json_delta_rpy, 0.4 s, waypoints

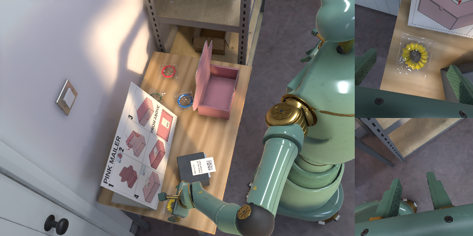R 284 -300 768, 53 3 -85, 11 -99 3, 40. L 236 598 851, 36 21 -91, 51 -86 1, 110. Base. Camera -102 709 2153, 39 -25 -88, -71 -69 -12

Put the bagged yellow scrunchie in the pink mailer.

{"right": {"position": {"x": 0.5, "y": 0.3, "z": 0.0}}, "left": {"position": {"x": 27.1, "y": 16.8, "z": -65.9}, "rotation": {"roll": 0.0, "pitch": 0.1, "yaw": 1.7}}, "base": {"forward": 0.2, "left": 0.0, "turn_left": 0.0}}
